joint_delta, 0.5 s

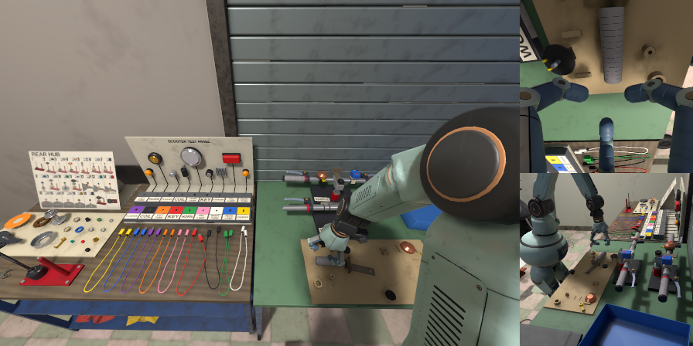R joints 10 18 128 17 24 -166, 366 -43 99, 6 8 -99, -78 62 1, 45, tips 0 -31 133, 26 16 133, -26 15 133. Torso joints 279. Base. Camera 57 207 740, 77 -2 -64, -3 -100 0

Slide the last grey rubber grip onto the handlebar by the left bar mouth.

R497552516532438429501t500500501i500500501m500500500 B500500500
